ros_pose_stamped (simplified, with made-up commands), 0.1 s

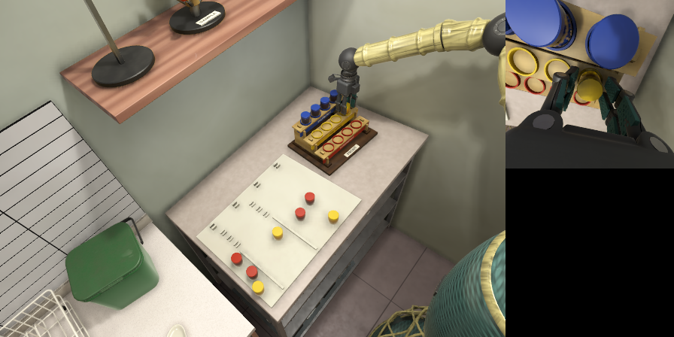R 805 -541 148, 1 0 -100, -14 -99 -1, 48. Base. Camera 274 438 1123, 51 -38 -77, -74 -65 -16
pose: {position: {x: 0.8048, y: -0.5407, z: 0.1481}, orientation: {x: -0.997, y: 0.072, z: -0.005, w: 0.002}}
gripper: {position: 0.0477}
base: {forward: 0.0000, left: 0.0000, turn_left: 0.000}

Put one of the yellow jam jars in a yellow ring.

pose: {position: {x: 0.8048, y: -0.5407, z: 0.1482}, orientation: {x: -0.997, y: 0.072, z: -0.006, w: 0.002}}
gripper: {position: 0.0512}
base: {forward: 0.0001, left: 0.0000, turn_left: 0.000}
